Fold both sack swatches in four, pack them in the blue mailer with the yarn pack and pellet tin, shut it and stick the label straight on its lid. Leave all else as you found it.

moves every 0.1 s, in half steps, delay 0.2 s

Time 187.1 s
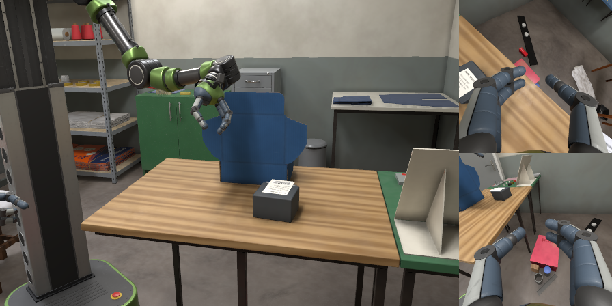C519 R373610455597525497497501400032t500475645i512524647m488524647e302556514 L487576513511567427410475464031t500525645i512476647m488476647e423548605

R497454503e503432484 L497454503e503440497
R497468503e503448484 L497468503e503454497
hold
R499490501
hold
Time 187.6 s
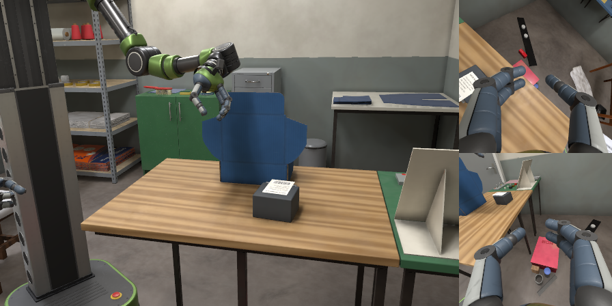C519 R373602456597525497497501400032t500475645i512524647m488524647e303545513 L487568513511567427410475464031t500525645i512476647m488476647e423538605

hold
hold
hold
B498502498
B493505495
B486511490
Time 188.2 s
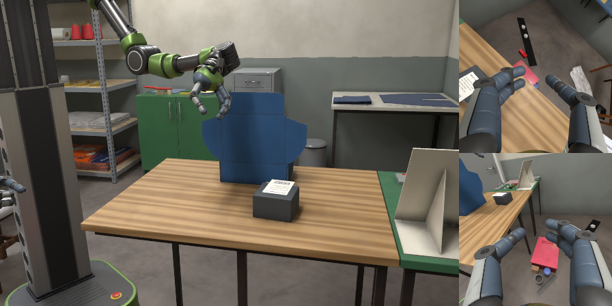C519 R372602455597525497497501400032t500475645i512524647m488524647e302545513 L487568513511567427410475464031t500525645i512476647m488476647e423538605

B479516486
B473521481
B468525477
B463530473
B458534470
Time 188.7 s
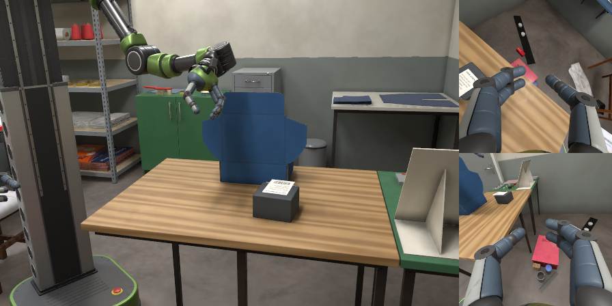C519 R364602465597525493492501400032t500475645i512524647m488524647e298546524 L481568516507567426408475469031t500525645i512476647m488476647e421538611

B454538467
B450541464
B447543461
B445545459
B443547458
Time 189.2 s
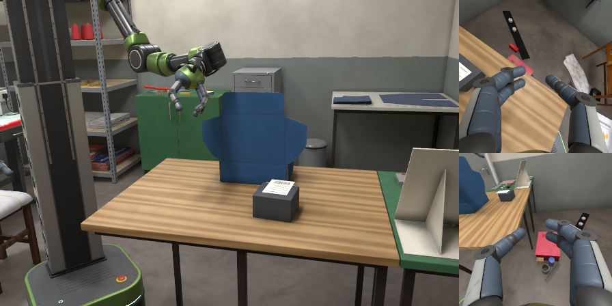C519 R343602493595525480480501402032t500475645i512524647m488524647e285545563 L466568529498567426405475481031t500525645i512476647m488476647e419538632

B442548457
B441549457
B441549457
B442548458
B444546458
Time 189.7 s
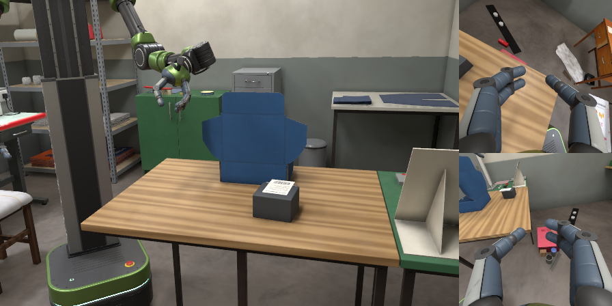C519 R326602526591525468466501406032t500475645i512524647m488524647e277545597 L452568545488567427403475494031t500525645i512476647m488476647e419538650

B446544460
B449542462
B452539466
B457535468
B461531472
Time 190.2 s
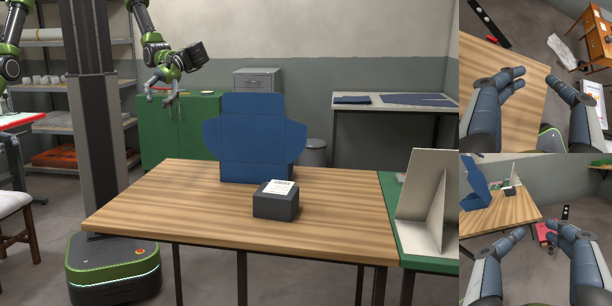C519 R311602565585525454452501412032t500475645i512524647m488524647e275545647 L439568564477567430403475509031t500525645i512476647m488476647e424538675

B466527475
B471523479
B477518483
B483513488
B489508493
